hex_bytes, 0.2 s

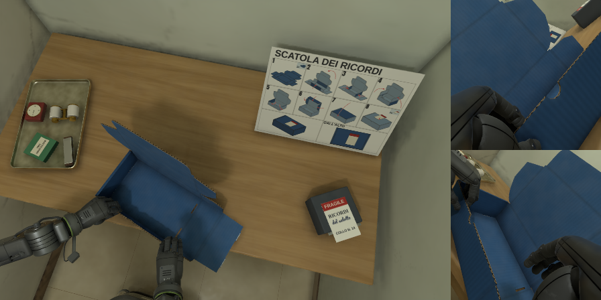R -158 864 3, -3 97 24, -11 -24 96, 75, tips 12 -5 105, 18 83 105, 4 83 105, -11 83 102, -23 83 88. L -336 933 137, 33 91 24, -73 41 -55, 0, tips 15 -36 102, 17 -46 105, 4 -42 104, -10 -38 102, -24 -41 92. Base. Camera 1769, -1 94 33, 100 1 0

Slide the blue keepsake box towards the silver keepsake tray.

8218118008057F77FE1228008008008008008008008008008008008008008008007E68127FE8058087FDFF08008008008008008008008008008008008008008008008079B77E5
